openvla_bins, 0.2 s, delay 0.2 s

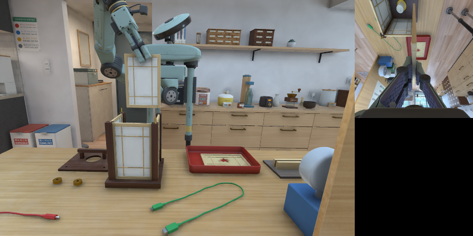R -116 -213 622, 45 86 22, -1 -24 97, 5. Base. Camera 1159, 3 -97 -24

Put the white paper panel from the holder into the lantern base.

128 129 128 128 128 128 0 128 128 128
